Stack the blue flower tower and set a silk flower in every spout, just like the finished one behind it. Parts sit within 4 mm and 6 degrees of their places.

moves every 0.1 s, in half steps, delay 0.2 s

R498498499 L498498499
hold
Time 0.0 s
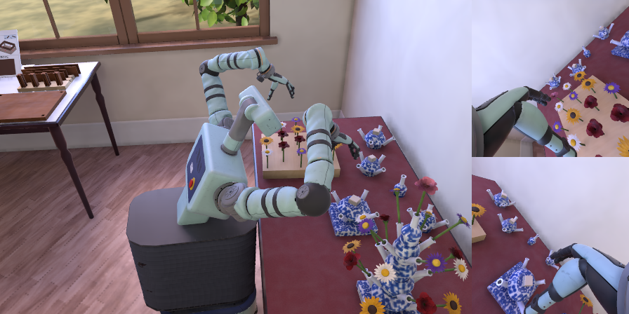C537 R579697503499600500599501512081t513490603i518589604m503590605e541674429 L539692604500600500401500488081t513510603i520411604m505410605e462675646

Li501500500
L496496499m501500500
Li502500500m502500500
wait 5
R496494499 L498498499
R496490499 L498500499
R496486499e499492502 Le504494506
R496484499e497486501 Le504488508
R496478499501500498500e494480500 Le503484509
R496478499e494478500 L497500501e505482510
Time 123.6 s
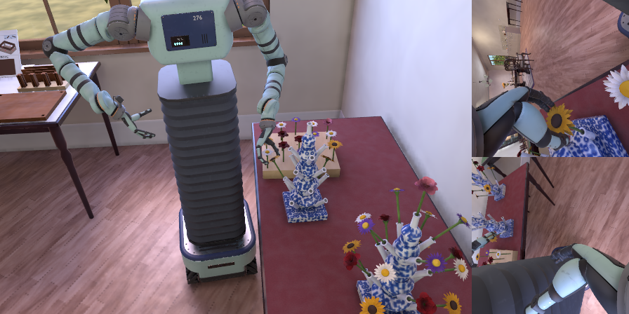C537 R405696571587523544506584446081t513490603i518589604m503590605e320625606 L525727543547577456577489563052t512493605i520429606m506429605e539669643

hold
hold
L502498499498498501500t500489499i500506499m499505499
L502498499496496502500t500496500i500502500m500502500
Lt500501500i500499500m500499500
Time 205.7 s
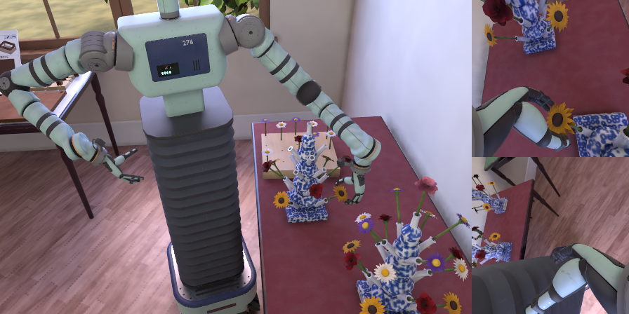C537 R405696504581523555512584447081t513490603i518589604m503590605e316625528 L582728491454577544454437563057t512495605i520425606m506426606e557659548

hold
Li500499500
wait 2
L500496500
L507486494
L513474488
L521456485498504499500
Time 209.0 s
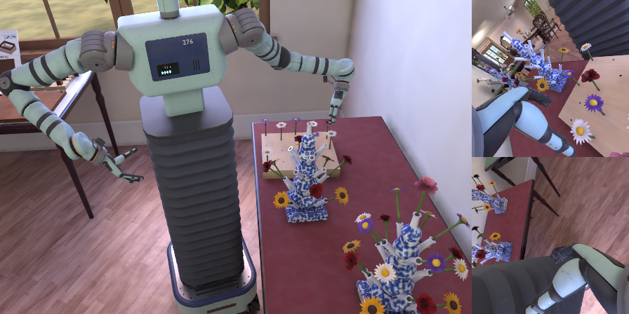C537 R405695505581523555512584447081t513490603i518589604m503590605e316625528 L595718597500600499538501593078t512506605i520415606m506416606e540652609

hold
hold
L499498498
hold
hold
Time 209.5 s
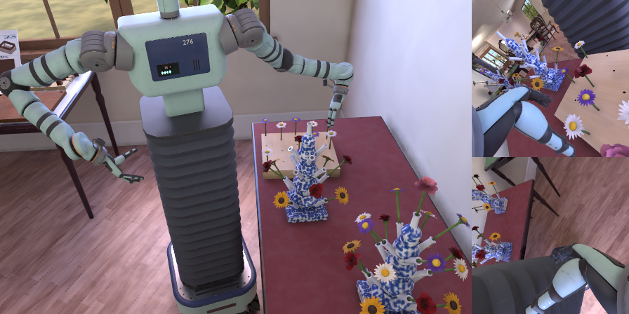C537 R405695504581523555512584447081t513490603i518589604m503590605e316625528 L595720598500600499539500592078t512506605i520415606m506416606e540653608

hold
L501498496
hold
L499498496
hold
hold
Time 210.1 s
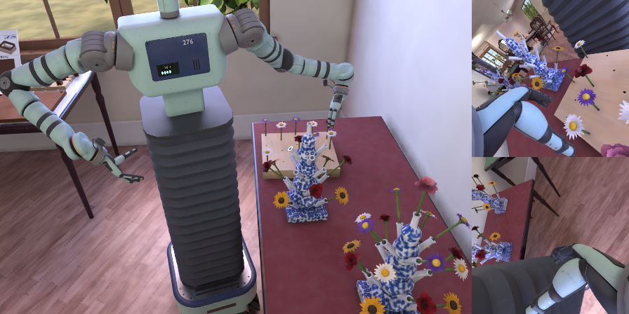C537 R405695504581523555512584447081t513490603i518589604m503590605e316625528 L595721598500600500539500592078t512506605i520415606m506416606e540653608

hold
L501518496t500495500i500504500m500505500
L501540496t500489500i500509500m500511500
L501548498t500489500i500510500m500511500
L501546498t500492499i500508499m500504499
L501536498t500497500i500502500m500504500
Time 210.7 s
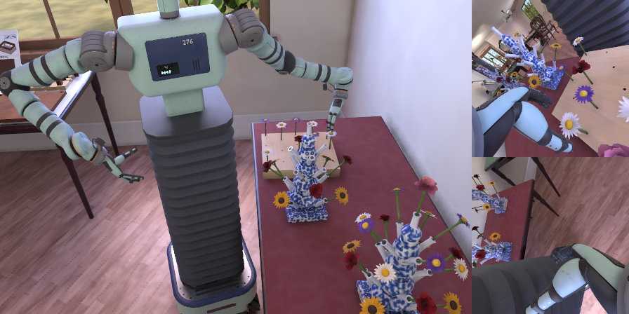C537 R405695504581523555512584447081t513490603i518589604m503590605e316625528 L595728597500600499539501592061t513497605i520424606m506425606e544654603

L499526498t500501500i500498500m500501500
L499514498t500496500i500501500m500504500
L498506499t500499500i500501500m500501500
L498500499502500501500t500498500i500499500m500501500
L499498498t500493500i500503500m500504500
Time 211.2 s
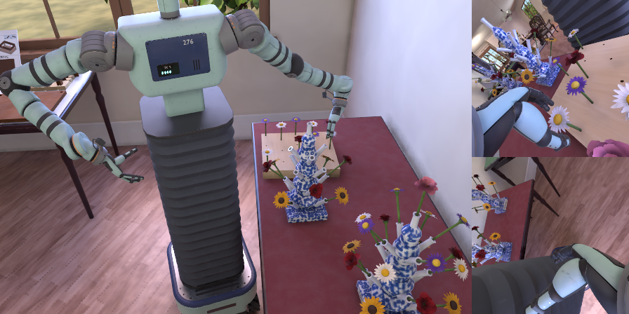C537 R405696504581523555512584447081t513490603i518589604m503590605e316625528 L595735597500600499539501592053t513493605i520427606m506428605e549654597

Lt500501500i500502500m499500500
Lt500501500m500499500
Lt500499500m500503500
Lt500496500i500504500m500505500
Lt500496500
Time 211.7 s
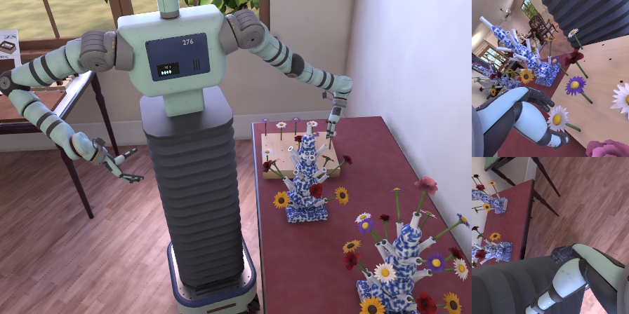C537 R405696504581523555512584447081t513490603i518589604m503590605e316625528 L595735597499600500539500592051t513492605i520428606m505429605e550654597

Lt500496500m500505500
Lt500496500i500504500m500505500
Lt500501500i500505500m500500499
Li500505500m500499500
Lt500500499i500501500m500501500
Lt500493499i500501499m500504499
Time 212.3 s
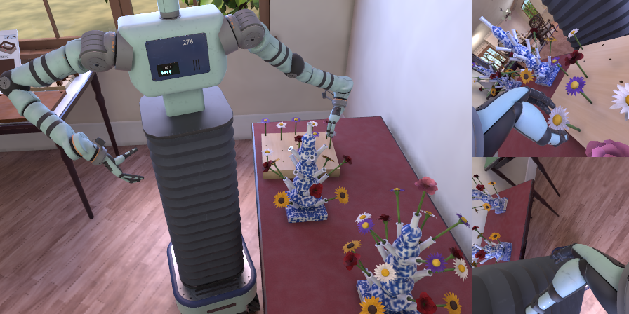C537 R405696504581523555512584447081t513490603i518589604m503590605e316625528 L595735597499600500539500592043t513489605i520434606m505435605e550654597

Lt501486498i499503499m500507499
Lt501484498i499506499m500507498
L501490498t501486498
L499482498t501486498i499508499m500508498
L498474499
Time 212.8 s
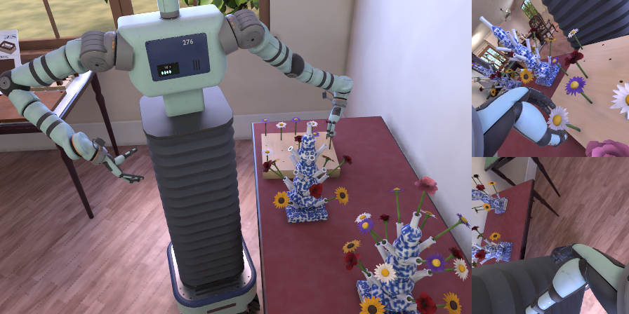C537 R405696504581523555512584447081t513490603i518589604m503590605e316625528 L595735597499600500539500592040t513487604i520435605m505435605e549654598

L499468498
L499466498
L499466498
L499454498
L501440496500500500500
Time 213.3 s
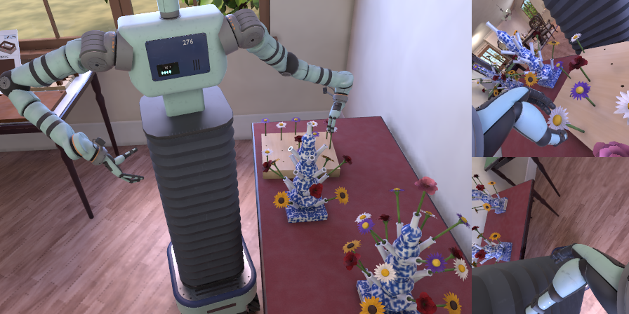C537 R405696505581523555512584447081t513490603i518589604m503590605e316625528 L595728597500600500539500592039t513487604i520435605m506436605e543654604

L500424479505496503500
L499414461510492505500
L496414443511490509500
L495418428512488511500
L496424418514488511500
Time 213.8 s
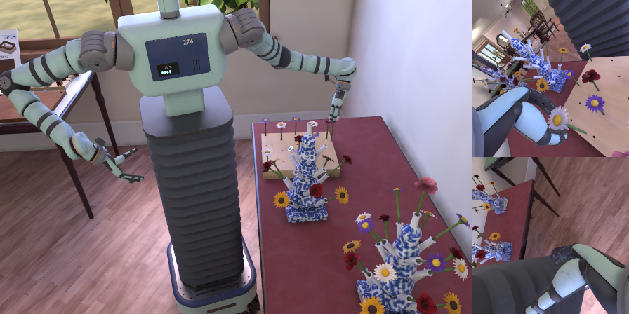C537 R405695505580523555512584447081t513490603i518589604m503590605e316625528 L595709592497600506535495593039t513487604i520435605m506436605e537648614

L497428413513488509500e526472505
L496434409511488509500
L495438407511488509500
L497442405513486509500
L496446403514486511500
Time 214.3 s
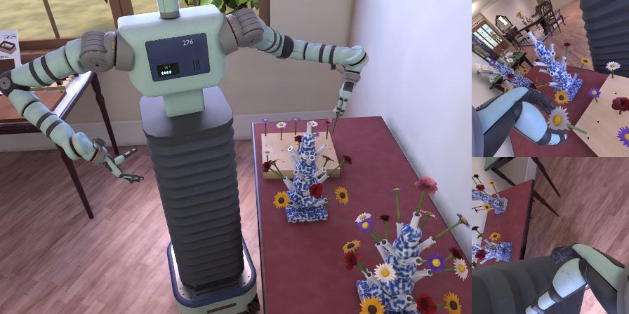C537 R405696504581523555512584447081t513490603i518589604m503590605e316625527 L594690570487598518526486596039t513487604i520435605m506436605e546639615

L497450399512488511500e560468457
L496456395511488509500
L496462395513488509500
L495466393513488509500
L495472391512488507500
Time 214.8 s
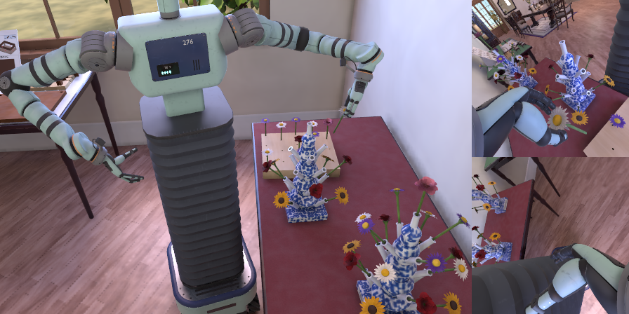C537 R405695504581523555512584447081t513490603i518589604m503590605e316625528 L593678546477593528517476596039t513487604i520435605m506436605e559631607

L494478389512488507500e547480413
L494484389513488509500
L493492392512486507500
L491502392512486507500
L491510392511488507500
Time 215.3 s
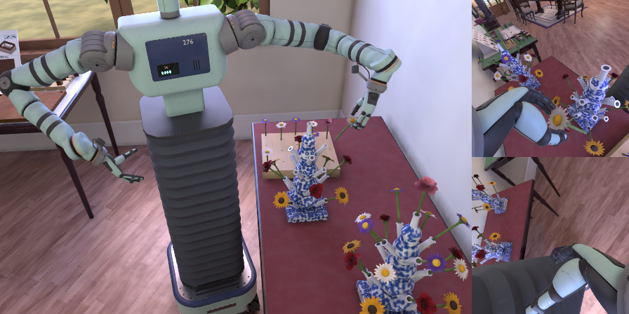C537 R405696504581523555512584447081t513490603i518589604m503590605e316625528 L591672514464585538509463592039t513487604i520435605m506436605e576623579

L486526396511488507500
L479538410512488505500
L476542449507490502500
L478536488502494501500e488530489
L487522506
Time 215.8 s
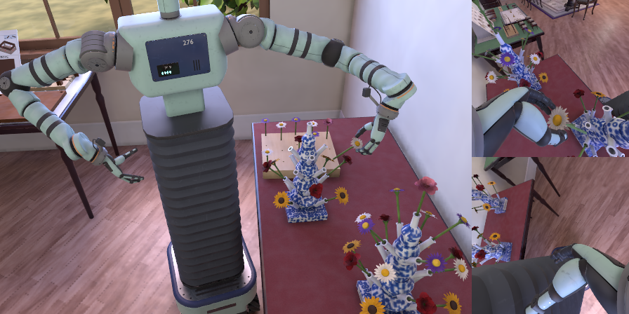C537 R405696504580523555512584447081t513490603i518589604m503590605e316625528 L588678488454577544503452587039t513487604i520435605m506436605e577630554

L494508508
hold
Lt500486498i500506499m499508498
hold
hold
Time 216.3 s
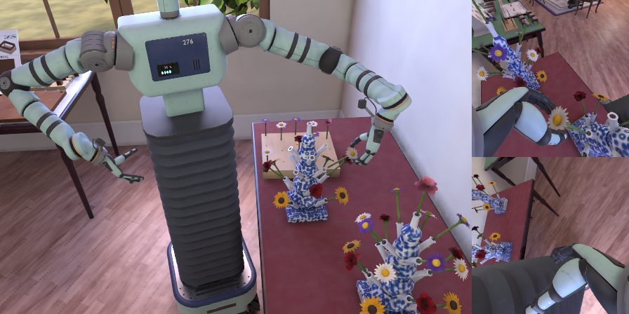C537 R405696504581523555512584447081t513490603i518589604m503590605e316625528 L585683489453577543501451587039t513487604i520435605m506436605e576632555

hold
hold
L499496502
L497496505
hold
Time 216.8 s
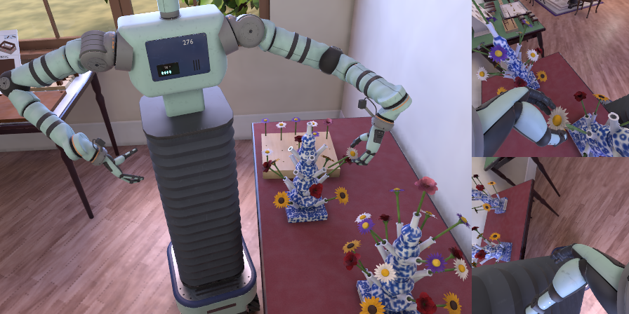C537 R405696504581523555512584447081t513490603i518589604m503590605e316625528 L585683489453577543501451587039t513487604i520435605m505436605e576632555

hold
hold
L496502501
L495506504
L492510507
L488514510498498501500
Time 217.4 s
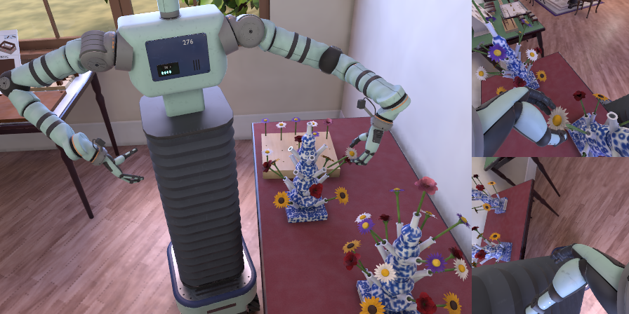C537 R405696504581523555512584447081t513490603i518589604m503590605e316625528 L584684489453577543501451587039t513487604i520435605m505436605e576633556

L484522515
L480528518500500500500
L480526516
L484522515
L489516512
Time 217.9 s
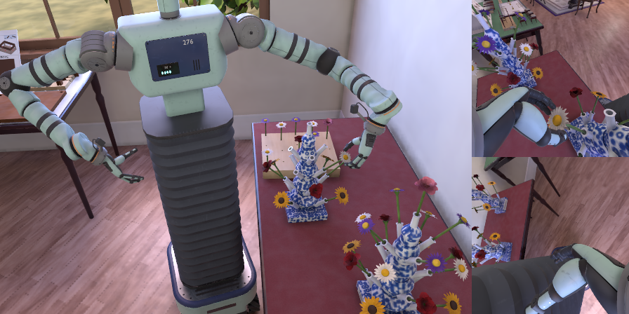C537 R405696504581523555512584447081t513490603i518589604m503590605e316625528 L580691493452577543501452588039t513487604i520435605m505436605e574636561

L492510507
L495504504
hold
hold
hold
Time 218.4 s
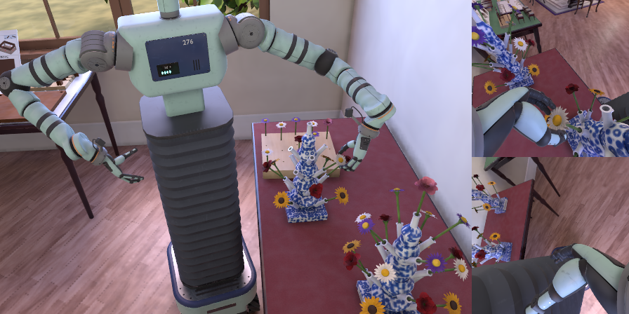C537 R405696504581523555512584447081t513490603i518589604m503590605e316625528 L578694495452577543501452588039t513487604i520435605m505436605e573638563

L498498501501498498500t500493499i500503500m500504499
L498498501503496497500t501500500i500501500m500501500
Lt500501500i500499500m500499500
Lt500501500i500498500m500498500
Lt500501500i500497500m500497500
Lt500502500i500497500m500497500
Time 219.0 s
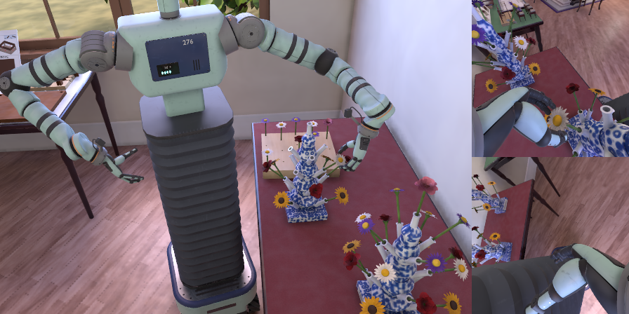C537 R405696504581523555512584447081t513490603i518589604m503590605e316625528 L578694495453577543499451587042t513489604i520434605m505435605e573637563

Lt500508500i500492500m500491500
Lt500510500i500490500m500489500
hold
hold
hold
